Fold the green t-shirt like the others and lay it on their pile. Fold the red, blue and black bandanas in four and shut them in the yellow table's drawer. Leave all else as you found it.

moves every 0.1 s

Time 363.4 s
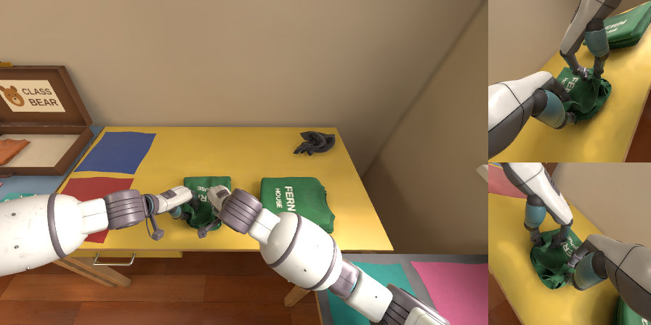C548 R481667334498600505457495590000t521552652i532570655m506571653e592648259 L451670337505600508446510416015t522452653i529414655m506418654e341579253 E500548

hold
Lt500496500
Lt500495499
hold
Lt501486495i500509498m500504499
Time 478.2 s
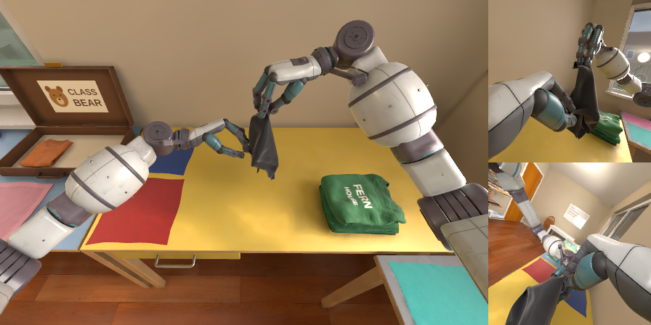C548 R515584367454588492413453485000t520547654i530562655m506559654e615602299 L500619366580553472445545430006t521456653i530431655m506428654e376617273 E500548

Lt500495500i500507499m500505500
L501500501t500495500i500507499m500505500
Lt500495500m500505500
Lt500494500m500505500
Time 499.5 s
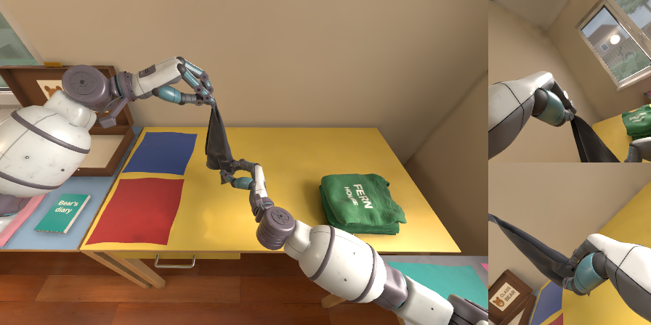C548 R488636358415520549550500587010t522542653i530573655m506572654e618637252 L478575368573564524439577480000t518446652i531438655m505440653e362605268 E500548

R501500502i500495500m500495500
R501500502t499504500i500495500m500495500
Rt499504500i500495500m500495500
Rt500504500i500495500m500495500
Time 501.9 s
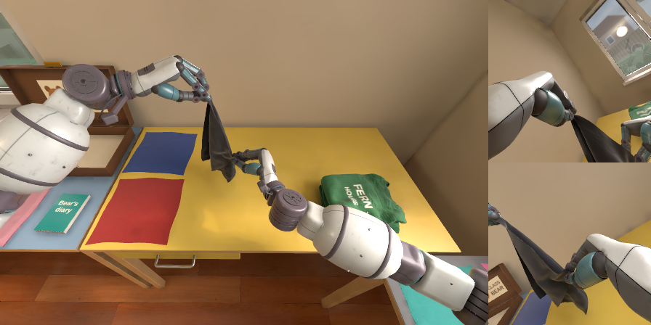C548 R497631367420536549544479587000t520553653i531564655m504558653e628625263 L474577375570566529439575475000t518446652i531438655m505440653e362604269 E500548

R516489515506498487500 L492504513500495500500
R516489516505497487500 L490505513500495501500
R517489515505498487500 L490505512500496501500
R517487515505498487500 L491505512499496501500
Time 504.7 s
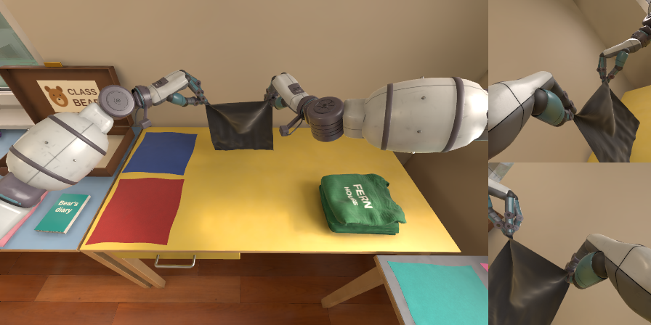C548 R524598404473571566473429565000t519554652i531564655m504558654e641540298 L465598404553571547448571453000t518446652i531438655m505440653e364603273 E500548

hold
R500500500
hold
hold
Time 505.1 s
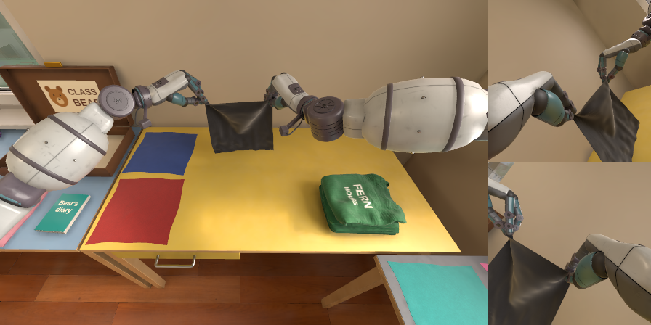C548 R524598404473571566473429565000t519554652i531564655m504558654e641540298 L465598404553571547448571453000t518446652i531438655m505440653e364603273 E500548

hold
hold
hold
hold
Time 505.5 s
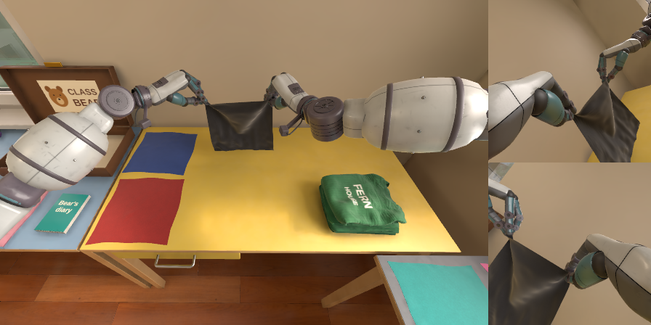C548 R524598404473571566473429565000t519554652i531564655m504558654e641540298 L465598404553571547448571453000t518446652i531438655m505440653e364603273 E500548

hold
hold
hold
hold
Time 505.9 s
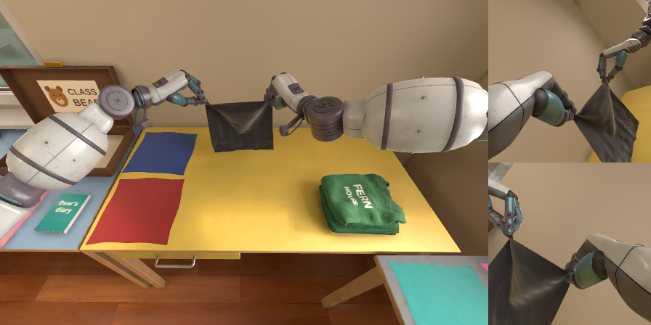C548 R524598404473571566473429565000t519554652i531564655m504558654e641540298 L465598404553571547448571453000t518446652i531438655m505440653e364603273 E500548

hold
hold
hold
hold
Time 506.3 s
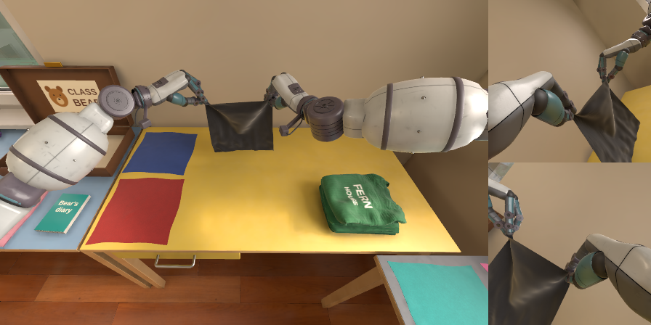C548 R524598404473571566473429565000t519554652i531564655m504558654e641540298 L465598404553571547448571453000t518446652i531438655m505440653e364603273 E500548

hold
hold
hold
R501511499500499500500 L499511499e499502496
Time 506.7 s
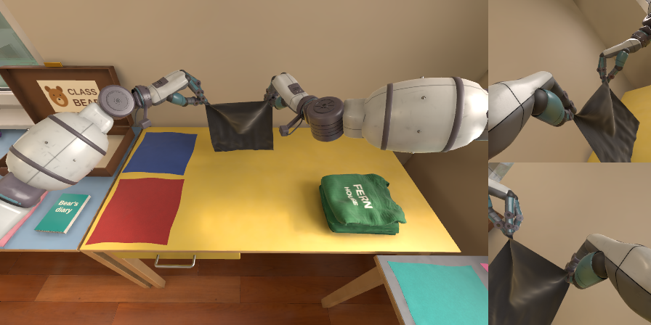C548 R524598404473571566473429565000t519554652i531564655m504558654e641540298 L465598404553571547448571453000t518446652i531438655m505440653e364603273 E500548

R502523497500497500500 L498523497e500507492
R502530494500496500500 L498530494
R502527492500496500500 L499527492
R501524488499496500500 L499524487
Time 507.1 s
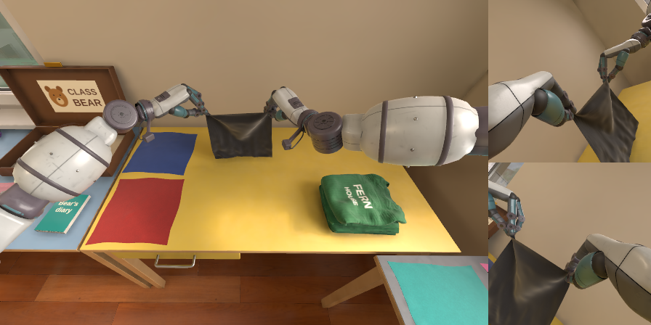C548 R525609401470571564470430564000t519554652i531564655m504558654e642547297 L464609401553571547448571453000t518446652i531438655m505440653e364607269 E500548

R501522484499496500500 L499523483
R501520480500496500500 L499521480499500501500
R501519479500497500500 L500519479
R501519478499497500500 L500518478
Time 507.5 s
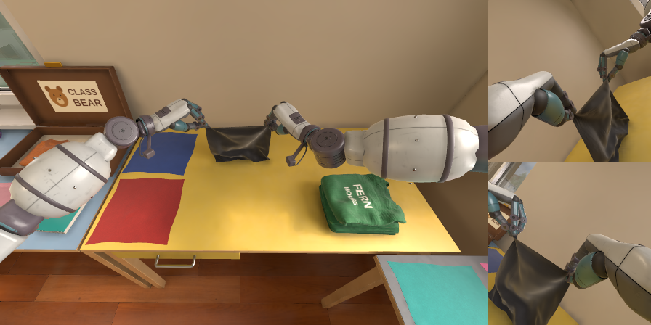C548 R525617394467571562467430563000t519554652i531564655m504558654e645553293 L464617393552571547447570452000t518446652i531438655m505440653e362610262 E500548

R501518478499496500500 L500519478e490501481
R501519478499496499500 L499519478499500501500e490499482
R501519479500497499500 L500518479e492500483
R500519479500497500500 L500520479e494503482
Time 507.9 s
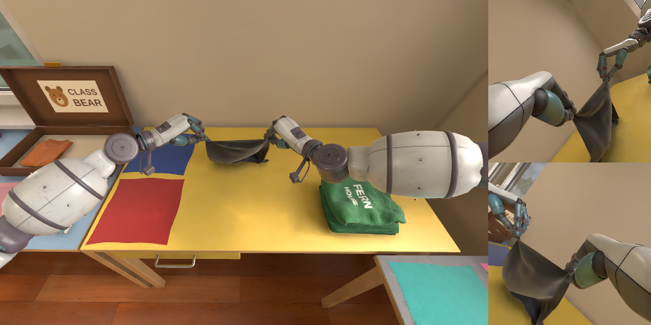C548 R525625385465572560463431562000t519554652i531564655m504558654e647557290 L464625385551572547447569451000t518446652i531438655m505440653e359610255 E500548

R501520479499497500500 L500520479
R501519479 L500519479
R501518479499498499500 L500519479499500501500
R500519479499497499500 L500519478
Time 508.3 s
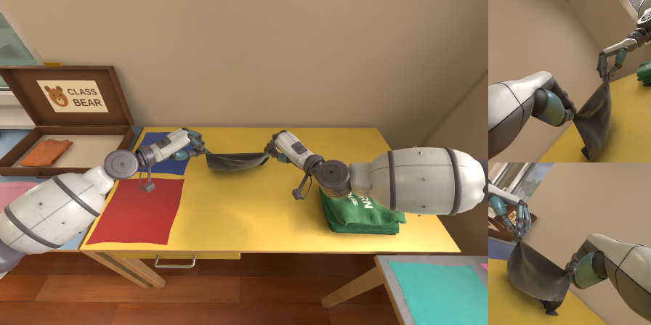C548 R525632376464573558461432562000t519554652i531564655m504558654e649561286 L464632376551573546446569451000t518446652i531438655m505440653e357611247 E500548

R500519479 L499519478
R501520478499497500500 L499519478
R501519478 L500518478499500501500
R501518478499497500500e504507492 L500518478
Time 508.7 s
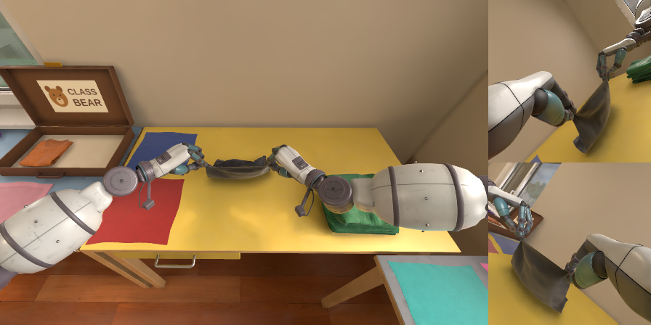C548 R525640367462573556459432561000t519554652i531564655m504558654e651565282 L464640367550574546446568450000t518446652i531438655m505440653e355612240 E500548

R500517478e503506494 L500517478
R501517478499497499500 L500518477
R500517477 L500517477499500501500
R501516476499497499500 L500516477
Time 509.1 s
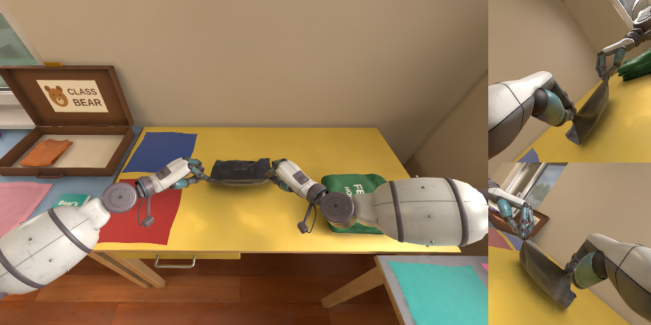C548 R525647358461574554457433560000t519554652i531564655m504558654e652568280 L464647357549574545445567450000t518446652i531438655m505440653e354613232 E500548

R501517476 L499516477499500502500e494495485
R501516477499498499500 L500516476e494495485
R500515476498498499500 L500515476499501502500
R500514476498497499500 L500516476498501501500
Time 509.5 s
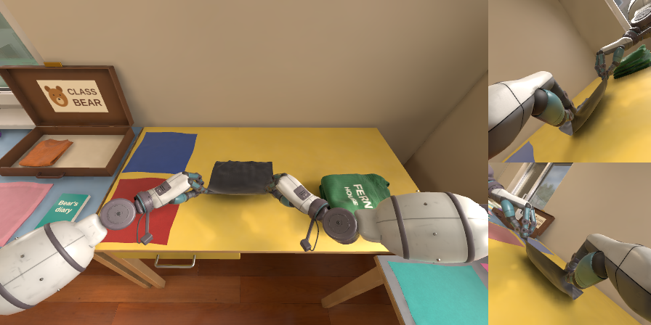C548 R525653348461576552454435560000t519554652i531564655m504558654e654571276 L464653348548576544444565449000t518446652i531438655m505440653e351611226 E500548

R500514476498497499500 L499514476498500501500
R501514476e502504494 L500513475498500501500
R501514476499498499500 L500513475499500502500
R500514475498498498500 L500514475499500502500
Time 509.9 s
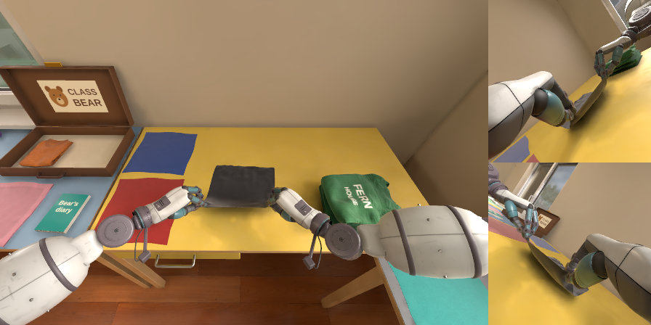C548 R525659338460577549452436560000t519554652i531564655m504558654e655573274 L464659338547577543443563448000t518446652i531438655m505440653e349609220 E500548

R500513475498498498500 L500513476498500502500e491487492
R501509480499498499500 L499509481e493489495
R501506487 L499506487e495492497
R501503495 L500503494e497496499
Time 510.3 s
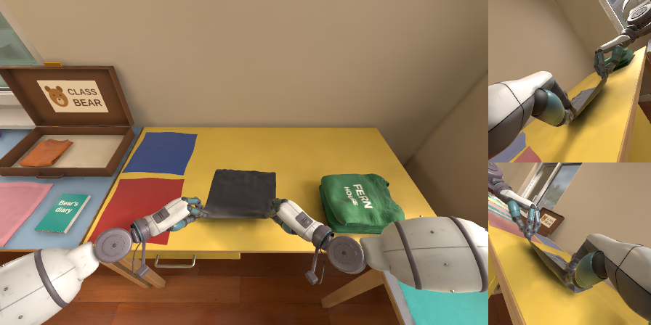C548 R525662331460578548450438560000t519554652i531564655m504558654e655575272 L464662330546579542442562447000t518446652i531438655m505440653e347605217 E500548

hold
hold
hold
L499500500
hold
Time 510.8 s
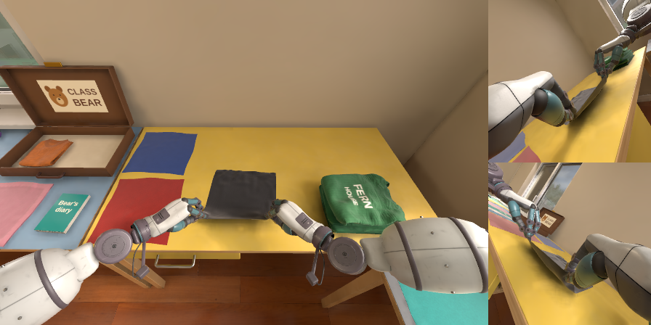C548 R525663330460578547450438560000t519554652i531564655m504558654e656575271 L464662330546579542442562447000t518446652i531438655m505440653e346605217 E500548

hold
R500499501e501501497
Re503507489 Le500499501
Re505513482
